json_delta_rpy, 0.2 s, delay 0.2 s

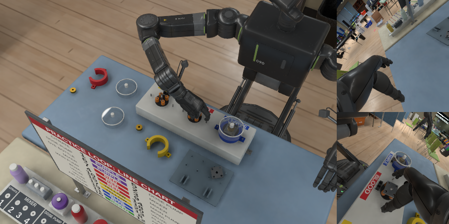R 393 -179 100, -18 -1 -98, -2 100 0, 96, tips 15 -9 124, 24 103 125, 6 102 125, -10 40 66, -21 39 60. L 439 327 180, 0 0 -100, -100 0 0, 96, tips 15 12 123, 21 -106 124, 4 -106 125, -13 -107 122, -28 -104 102. Base. Camera 1130 148 1200, -50 -31 -81, -53 85 0

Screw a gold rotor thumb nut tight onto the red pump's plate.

{"right": {"position": {"x": 24.7, "y": -33.4, "z": 6.6}, "rotation": {"roll": 0.0, "pitch": -2.0, "yaw": -0.5}, "grip": 0.62, "thumb": {"thumb_x": 0.3, "thumb_y": 4.7, "thumb_z": -0.1}, "index": {"index_x": -0.1, "index_y": -8.2, "index_z": 0.4}, "middle": {"middle_x": -0.1, "middle_y": -7.9, "middle_z": 0.0}}}
